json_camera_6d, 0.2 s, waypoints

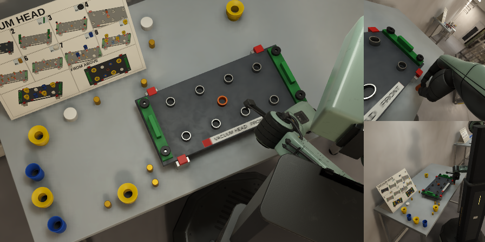R 300 17 1419, -1 33 95, 83 -52 18, 3, tips 19 40 148, 22 71 150, 8 53 82, -13 48 73. Base. Camera 2245, 1 -33 -94
{"arm": {"position": [0.300, 0.017, 1.419], "rotation": [-0.551, -0.790, 0.270, 0.834, -0.520, 0.184], "gripper": 0.003, "thumb": [0.019, 0.040, 0.148], "index": [0.022, 0.071, 0.150], "middle": [0.008, 0.053, 0.082], "ring": [-0.013, 0.048, 0.073]}, "base": [0.000, 0.000, 0.000]}

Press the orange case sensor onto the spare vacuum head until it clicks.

{"arm": {"position": [0.284, -0.003, 1.384], "rotation": [-0.635, -0.729, 0.255, 0.772, -0.598, 0.216], "gripper": 0.000, "thumb": [0.021, 0.057, 0.142], "index": [0.024, 0.053, 0.144], "middle": [0.008, 0.053, 0.080], "ring": [-0.013, 0.049, 0.071]}, "base": [0.000, 0.000, 0.000]}
